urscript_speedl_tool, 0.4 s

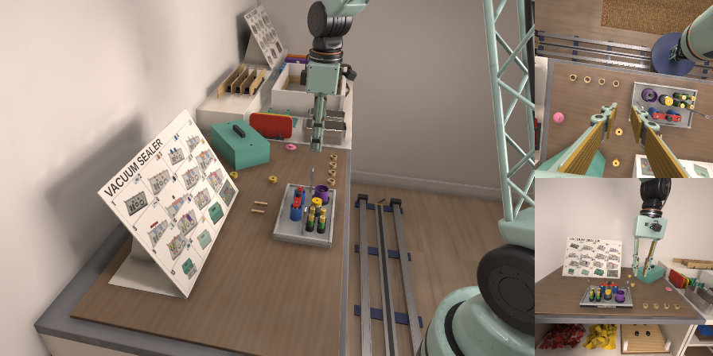R 159 494 964, 0 100 -2, -21 -2 -98, 34. Base. Camera 674, 1 55 84, 100 -2 0

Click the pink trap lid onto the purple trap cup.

speedl(in_tool([-0.109, -0.250, 0.001, 0.00, 0.00, 0.00]), a=5)
rq_move(206)
set_base([0.000, 0.000, 0.000])
